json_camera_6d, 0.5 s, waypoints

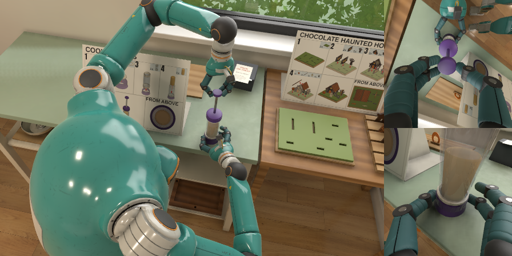R 73 32 1167, -31 -50 81, 92 -37 13, 57, tips 0 -28 147, 12 54 146, -12 40 147. L 84 -122 996, -2 63 78, -94 25 -22, 24, tips 0 21 144, 12 -20 146, -12 -20 146. Base. Camera 954, 3 -63 -78
{"right": {"position": [0.073, 0.032, 1.167], "rotation": [-0.238, -0.784, -0.573, 0.920, -0.371, 0.125], "gripper": 0.057, "thumb": [0.000, -0.028, 0.147], "index": [0.012, 0.054, 0.146], "middle": [-0.012, 0.040, 0.147]}, "left": {"position": [0.084, -0.122, 0.996], "rotation": [0.332, 0.739, -0.587, -0.943, 0.249, -0.221], "gripper": 0.024, "thumb": [0.000, 0.021, 0.144], "index": [0.012, -0.020, 0.146], "middle": [-0.012, -0.020, 0.146]}, "base": [0.000, 0.000, 0.000]}

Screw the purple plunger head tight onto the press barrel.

{"right": {"position": [0.072, 0.032, 1.167], "rotation": [-0.240, -0.783, -0.573, 0.919, -0.373, 0.125], "gripper": 0.042, "thumb": [0.000, -0.012, 0.143], "index": [0.012, 0.054, 0.146], "middle": [-0.012, 0.016, 0.143]}, "left": {"position": [0.084, -0.122, 0.996], "rotation": [-0.443, 0.692, -0.569, -0.896, -0.354, 0.267], "gripper": 0.009, "thumb": [0.000, -0.005, 0.132], "index": [0.012, 0.001, 0.138], "middle": [-0.012, 0.001, 0.138]}, "base": [0.000, 0.000, 0.000]}
